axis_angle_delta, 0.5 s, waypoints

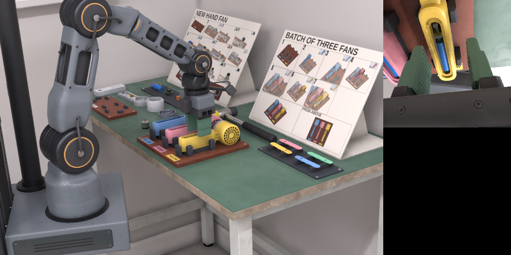R 401 160 80, 1 0 -100, 39 -92 1, 44. Base. Camera 156 -1458 688, 13 93 -35, 99 -16 -6

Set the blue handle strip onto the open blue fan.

position: 9.6 -7.1 1.2; rotation: 0.00 0.00 1.00 34.7; gripper: 3.0
base: 0.0 0.0 0.0
